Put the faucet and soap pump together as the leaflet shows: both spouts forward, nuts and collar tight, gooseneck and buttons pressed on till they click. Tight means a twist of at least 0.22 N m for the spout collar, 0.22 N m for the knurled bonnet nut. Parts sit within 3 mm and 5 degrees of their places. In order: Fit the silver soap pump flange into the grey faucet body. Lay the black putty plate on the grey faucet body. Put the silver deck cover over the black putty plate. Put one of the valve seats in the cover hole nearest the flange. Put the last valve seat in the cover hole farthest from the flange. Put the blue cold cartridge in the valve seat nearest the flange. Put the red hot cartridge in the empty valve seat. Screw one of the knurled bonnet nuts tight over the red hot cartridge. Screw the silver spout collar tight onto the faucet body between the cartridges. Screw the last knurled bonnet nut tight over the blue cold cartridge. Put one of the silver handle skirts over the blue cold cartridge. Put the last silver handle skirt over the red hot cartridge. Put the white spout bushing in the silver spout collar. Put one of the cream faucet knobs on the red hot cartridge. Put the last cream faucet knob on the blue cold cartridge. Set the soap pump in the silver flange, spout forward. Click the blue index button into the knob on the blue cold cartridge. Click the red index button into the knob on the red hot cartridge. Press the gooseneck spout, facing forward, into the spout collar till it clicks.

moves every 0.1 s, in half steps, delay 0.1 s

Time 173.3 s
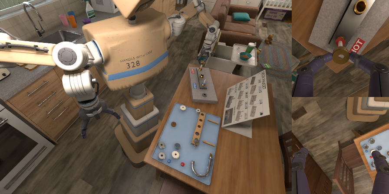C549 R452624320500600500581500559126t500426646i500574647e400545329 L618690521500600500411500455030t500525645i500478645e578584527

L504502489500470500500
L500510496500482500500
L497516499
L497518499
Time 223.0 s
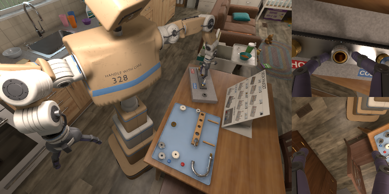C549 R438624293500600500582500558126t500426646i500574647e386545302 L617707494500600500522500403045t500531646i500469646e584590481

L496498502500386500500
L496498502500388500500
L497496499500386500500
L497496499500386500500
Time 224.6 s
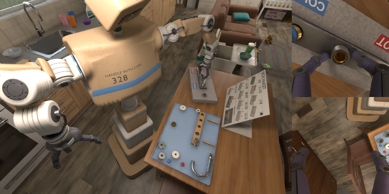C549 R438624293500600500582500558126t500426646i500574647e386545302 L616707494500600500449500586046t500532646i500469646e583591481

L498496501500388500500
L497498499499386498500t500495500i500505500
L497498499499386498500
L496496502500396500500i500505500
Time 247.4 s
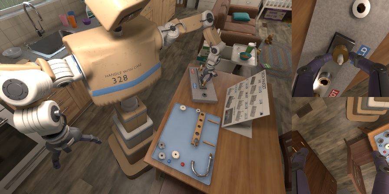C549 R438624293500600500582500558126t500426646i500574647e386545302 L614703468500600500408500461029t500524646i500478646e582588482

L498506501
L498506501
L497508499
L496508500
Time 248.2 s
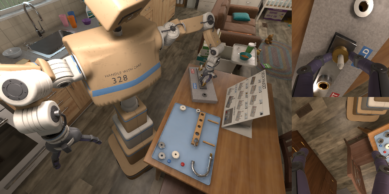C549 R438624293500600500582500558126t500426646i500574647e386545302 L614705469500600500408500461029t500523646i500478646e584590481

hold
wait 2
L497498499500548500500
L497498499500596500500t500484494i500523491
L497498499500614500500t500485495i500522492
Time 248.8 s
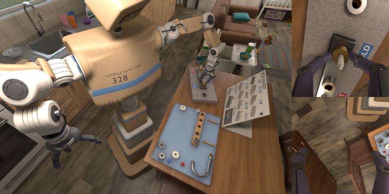C549 R438624293500600500582500558126t500426646i500574647e386545302 L614705469500600500401500485029t500523646i500478646e584590481

L497498499500614500500t500486495i500521492
L497498499500612500500
L497498499500614500500
L497498499499614498500
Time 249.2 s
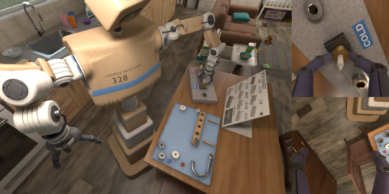C549 R438624293500600500582500558126t500426646i500574647e386545302 L614705469500600500425500566029t500524646i500478646e584590480

L497498499499614498500
L497498499500616500500
L497498499500616500500
L497498499500614500500t500484495i500521492
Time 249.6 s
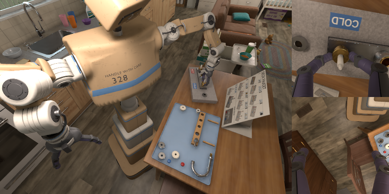C549 R438624293500600500582500558126t500426646i500574647e386545302 L614706468500600500502500600029t500524646i500478646e584589480

L497498499500614500500
L497498499500614500500
L497498499500614500500
L497498499500616500500
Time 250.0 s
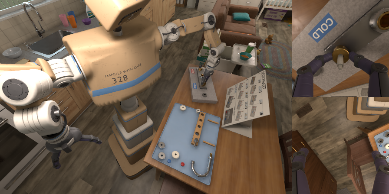C549 R438624293500600500582500558126t500426646i500574647e386545302 L614706469499600500577500563029t500524646i500478646e584589480

L497498499499614498500
L497498499499614498500
L497498499500612500500
L497498499500614500500
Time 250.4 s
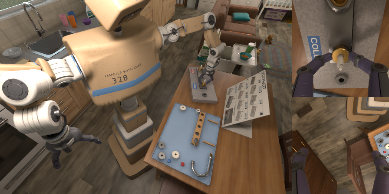C549 R438624293500600500582500558126t500426646i500574647e386545302 L614706469500600500598500482029t500524646i500478646e584589480

L497498499500614500500
L497498499500616500500
L496498500500616500500
L496498500500614500500
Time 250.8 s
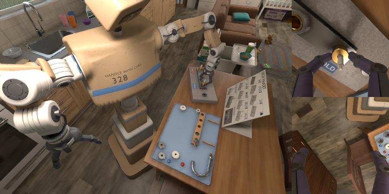C549 R438624293500600500582500558126t500426646i500574647e386545302 L614706469500600500550500414029t500523646i500477646e585589479

L497498499500616500500t500489496i500517494
L497498499500616500500t500496499i500506499
Re502500499 L498498501500606500500t500501500i500499500e497506504
L498498501500570500500t500504500i500498500
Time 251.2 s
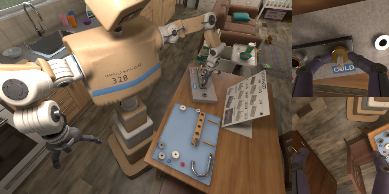C549 R438624293500600500582500558126t500426646i500574647e386545302 L614706468500600500467500406031t500523646i500476646e585588479

L498498501500520500500t500505500i500496500
L496498502500458500500
L496498502500412500500
L496498502500392500500t500502500
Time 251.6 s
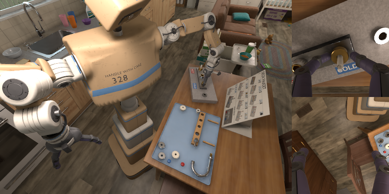C549 R439624293500600500582500558126t500426646i500574647e386545302 L614706468500600500470500405039t500528646i500472646e584589480

L497498499500388500500i500499500
L497498499500386500500
L498498501500388500500i500499500
L498498501500388500500
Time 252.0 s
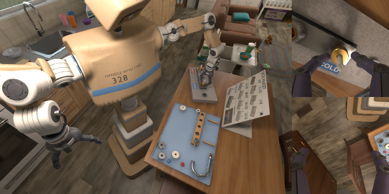C549 R438624293500600500582500558126t500426646i500574647e386545302 L614706468500600500552500414042t500530646i500471646e584589480

L498498501500388500500
L498498501500386500500
L496496502500386500500
L496496502500386500500
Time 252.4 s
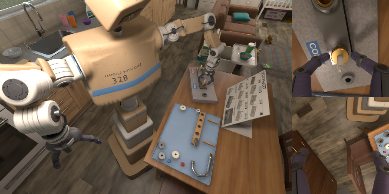C549 R438624293500600500582500558126t500426646i500574647e386545302 L614707468500600500598500482042t500530646i500471646e585590479

L498496501500386500500
L497498499500388500500
L497498499500388500500
L498496501500388500500
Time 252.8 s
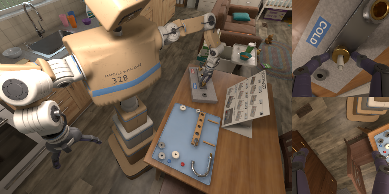C549 R438624293500600500582500558126t500426646i500574647e386545302 L614707468500600500578500563042t500530646i500471646e585590479

L498496501500388500500
L497496499500388500500
L496496500500386500500
L496496502500388500500
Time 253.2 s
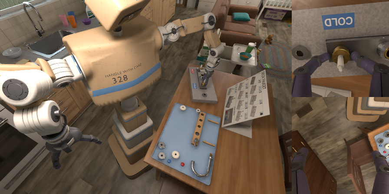C549 R438624293500600500582500558126t500426646i500574647e386545302 L614706468500600500504500600042t500530646i500471646e585590479

L498498501498386501500
L497498499498388501500
L498496501500388500500
L498496501500388500500
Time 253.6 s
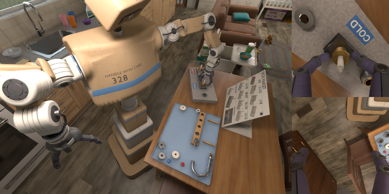C549 R438624293500600500582500558126t500426646i500574647e386545302 L614707468500600500427500568042t500530646i500471646e585590479

L498496501500386500500t500495500i500505500
L498498501500388500500
L498498501502398499500
L496496500502436499500t500496500i500505500
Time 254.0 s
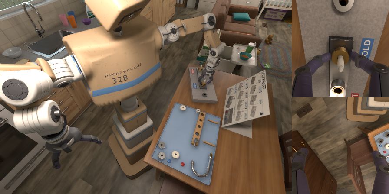C549 R438624293500600500582500558126t500426646i500574647e386545302 L614707468500600500400500491035t500526646i500474646e585590479

Lt500493498i500511497
Lt500482494i500527490
Lt500475489i500538481
L498496501500508500500t500479491i500533484
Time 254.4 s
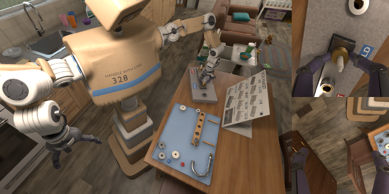C549 R439624293500600500582500558126t500426646i500574647e386545302 L614707468500600500404500471030t500523645i500477646e585590479

L496496500500548500500t500479492i500532486
L496496500500590500500t500480493i500530488
L496496500500606500500t500481493i500529488
L497496499500612500500t500482494i500528489
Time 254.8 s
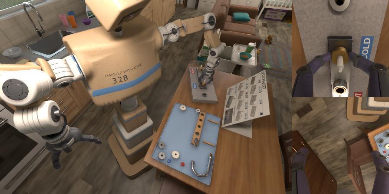C549 R438624293500600500582500558126t500426646i500574647e386545302 L614707468500600501401500516029t500522645i500477646e585590479

L498496501500614500500t500483494i500527490
L498496501500614500500i500526490
L498496501500612500500t500484494i500524491
L498496501500614500500t500485495i500523492
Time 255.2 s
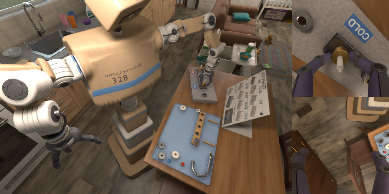C549 R438624293500600500582500558126t500426646i500574647e386545302 L614707469500600500447500585029t500523646i500477646e585589479

L498496501500614500500i500522492
L497496499500614500500
L497496499500614500500t500486495
L497496499500614500500i500521492
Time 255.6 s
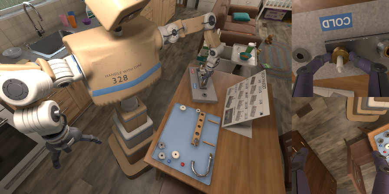C549 R438624293500600500582500558126t500426646i500574647e386545302 L614707469500600500530500595029t500523646i500477646e585589479

L497496499500614500500
L499496498500614500500
L499496498500612500500
L497496499500612500500
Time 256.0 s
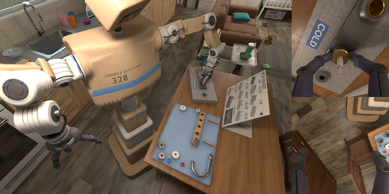C549 R438624293500600500582500558126t500426646i500574647e386545302 L614707469500600500592500539030t500523646i500477646e585589479

L497496499500612500500
L499496498498614501500
L499496498498616501500
L496496497499612498500
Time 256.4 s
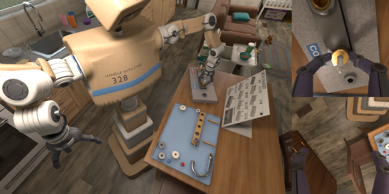C549 R438624293500600500582500558126t500426646i500574647e386545302 L614707469499600500590501456029t500523646i500477646e585589478

L496496497499612498500
L496496497500612500500t500485495i500522492
L496496497500614500500
L496496497500612500500t500489496i500518494
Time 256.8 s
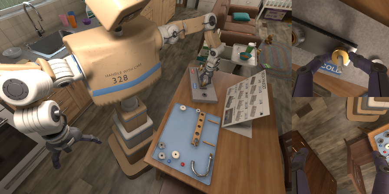C549 R439624293500600500582500558126t500426646i500574647e386545302 L614707469500600500525500403029t500523646i500476646e585589478

L496496500500612500500t500496499i500506499
L496496500500604500500t500502500i500499500
L496496500500568500500t500504500i500497500
L498498501500520500500t500505500i500496500
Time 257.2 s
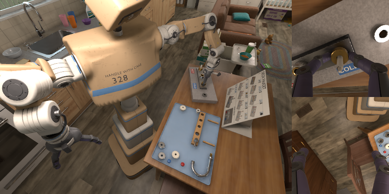C549 R438624293500600500582500558126t500426646i500574647e386545302 L614707468500600501450500413033t500524646i500474647e585589478

L498498501500460500500t500504500
L496496502500410500500
L497496504499390498500t500502500
L496496502499388498500
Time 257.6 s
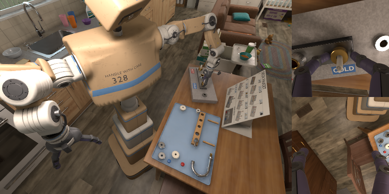C549 R439624293500600500582500558126t500426646i500574647e386545302 L614707468500600500488500401041t500528646i500471647e585589478

L496496502500388500500
L498496501500386500500
L497496499500388500500
L497496499500388500500
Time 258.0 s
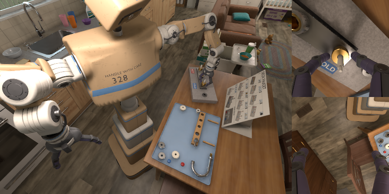C549 R438624293500600500582500558126t500426646i500574647e386545302 L614707469500600500566500425042t500530646i500471647e585589478

L498496501500388500500
L498498501500386500500
L498498501500386500500
L496496500500388500500
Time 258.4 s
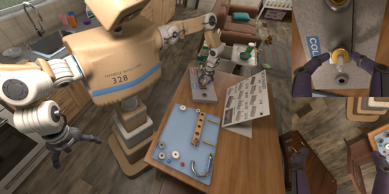C549 R438624293500600500582500558126t500426646i500574647e386545302 L614707468500600500600500502042t500530646i500471647e585589478

L496496500500390500500
L498496501500388500500
L498498501500388500500
L498498501500388500500
